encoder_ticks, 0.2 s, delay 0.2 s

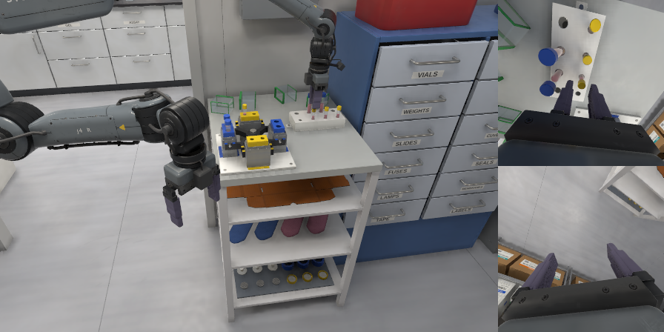R joints 20 -7 -42 82 36 -104 6, 463 14 176, 0 0 -100, 0 100 0, 94. L joints 35 71 -68 43 -58 10 -67, 302 730 108, -1 -1 -100, 78 -63 0, 31. Torso joints 653. Base. Camera 915 -310 679, -54 60 -59, 74 67 -1
2279,1968,1575,2977,2460,864,2117,94,2447,2856,1278,2543,1392,2167,1283,31,653,0,0,2048

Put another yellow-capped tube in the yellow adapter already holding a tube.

2278,1968,1575,2977,2460,864,2117,94,2452,2813,1261,2476,1408,2180,1261,31,653,0,0,2048
